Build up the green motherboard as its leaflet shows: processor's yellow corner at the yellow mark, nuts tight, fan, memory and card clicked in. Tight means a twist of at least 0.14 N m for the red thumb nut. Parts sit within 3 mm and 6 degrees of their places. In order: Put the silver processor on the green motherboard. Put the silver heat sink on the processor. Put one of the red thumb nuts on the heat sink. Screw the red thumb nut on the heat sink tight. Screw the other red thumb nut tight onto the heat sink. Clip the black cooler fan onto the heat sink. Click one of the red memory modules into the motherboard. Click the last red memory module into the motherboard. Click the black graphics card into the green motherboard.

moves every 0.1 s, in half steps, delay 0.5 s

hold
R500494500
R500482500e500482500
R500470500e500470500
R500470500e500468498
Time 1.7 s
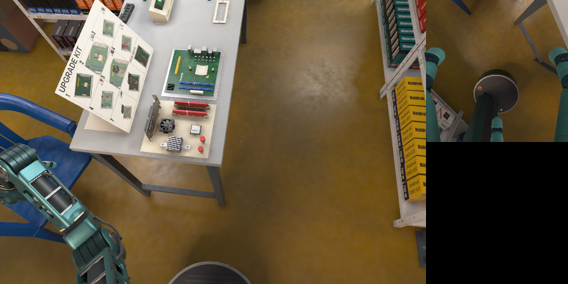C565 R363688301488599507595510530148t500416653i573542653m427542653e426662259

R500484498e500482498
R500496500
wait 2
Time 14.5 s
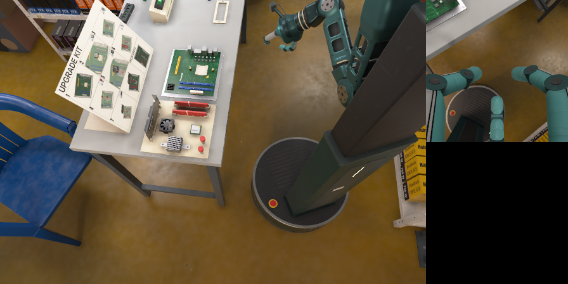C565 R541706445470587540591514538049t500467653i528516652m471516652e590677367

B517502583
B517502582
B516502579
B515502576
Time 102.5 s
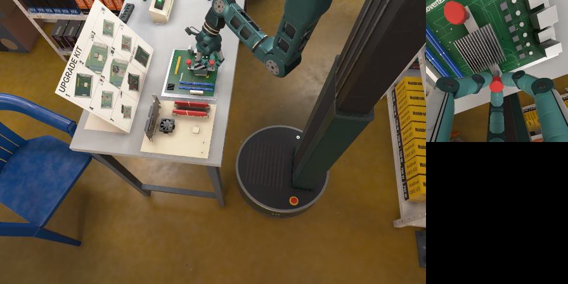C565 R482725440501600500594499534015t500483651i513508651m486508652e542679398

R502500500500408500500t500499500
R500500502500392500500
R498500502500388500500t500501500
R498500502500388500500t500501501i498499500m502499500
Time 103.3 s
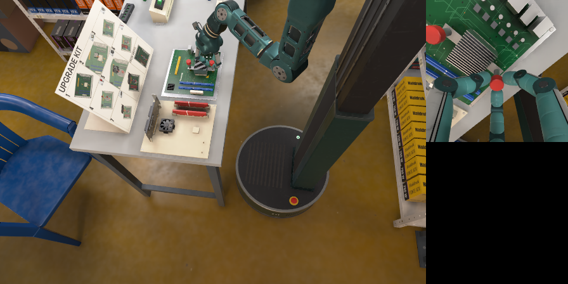C565 R482725439500600500599500517020t500481652i516509652m485509652e545679396

R500498500500592500500t500505497i491495495m510494494
R500498500500608500500t500503499i493496497m508495496
R500498498500614500500t500504498i492496496m509495495
R500498498502612502500t500504498i494496496m507496496
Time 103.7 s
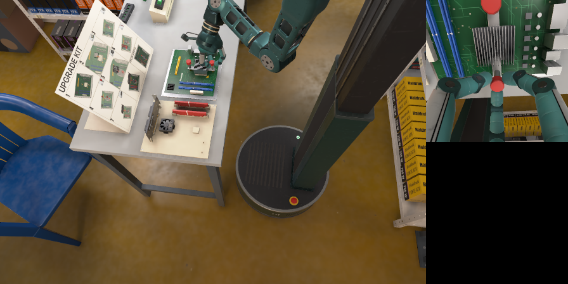C565 R482725440499600500562500578017t500483653i515509652m485509653e537678404

R500498500502604502500t500501499i498499499m502499499
R500498500502582502500t500499500i501500500m499500500
R500498500502518500500t500499500m499501500
R500498498502450500500
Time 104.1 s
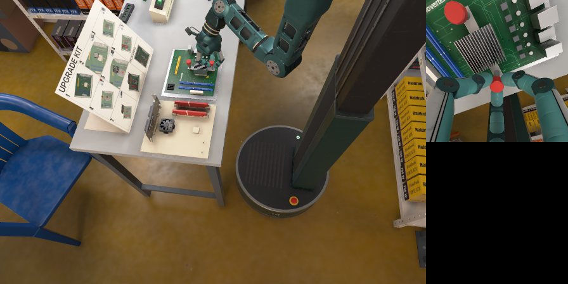C565 R482725440501600500594499535015t500484651i513508651m486508652e542679398

R500500500500408498500
R500500502500392500500
R498500502498386500500
R498500500500388500500t500500501i499499500m501499500
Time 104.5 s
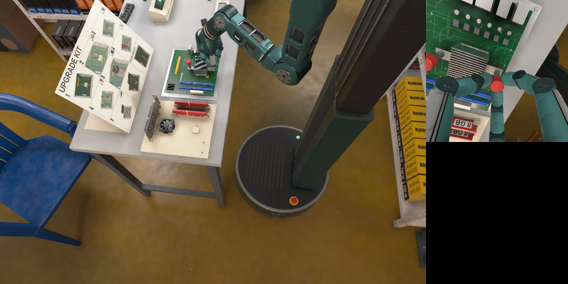C565 R482725440500600500593500463017t500483651i514508652m485509652e548679392

R500500500500396500500t500502502i501501501m502499501
R500500500498418500500t500503501m499500501
R500500502498484500500t500501499i497498498m503498498
R500500502500552498500t500504497i491495496m508495495
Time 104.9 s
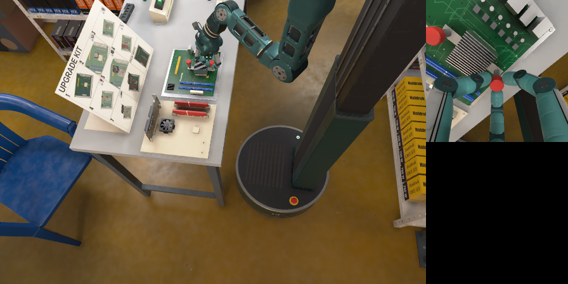C565 R482725440500600501599500516019t500482651i515509652m485509652e545679396

R502500500500592498500t500505497i490494495m511494494
R500498498500608500500t500506497
R500498498500612500500t500507496i491495495m511494494
R500498498502612500500t500505498i493496497m508495496
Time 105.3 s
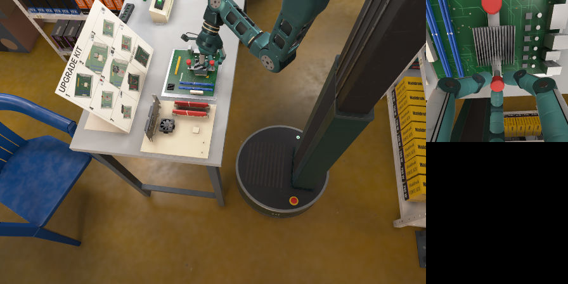C565 R482725439499600500562500578018t500483653i516509652m485509653e537678404

R500498498502604502500t500501500i498499499m503499499
R500498500502582502500t500499500i501500500m499500500
R500498500502518502500t500499500i501501500m499501500
R500500500502450500500t500499500
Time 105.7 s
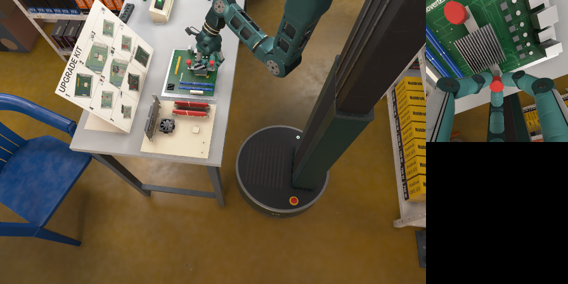C565 R482725440501600500594499534015t500484652i513508651m486508652e542679398

R500500500500408498500t500499500
R498500500500392500500m499500500
R498500502500386500500
R500500502500388500500t500501501i501501501m501499501
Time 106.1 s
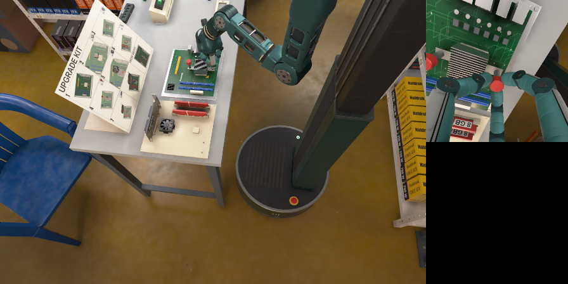C565 R482725440500600499593500463017t500483652i514508652m485508652e548679392

R500500500498396500500t500501500i499500500m501499500
R500500500498418500500t500504498i494497497m506497497
R500500502498484500500t500508497i489494495m511494495
R500500502500552498500t500509496i488493494m512493494
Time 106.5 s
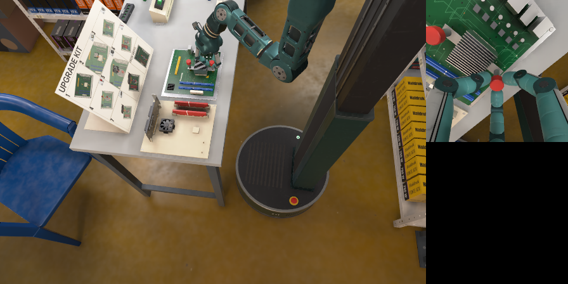C565 R482725439500600500599499516019t500481652i515509652m485509652e545679396

R500498500500592498500m512493494
R500498500500606500500
R500498500500612502500
R500498500502612500500t500506497i492495496m509495495
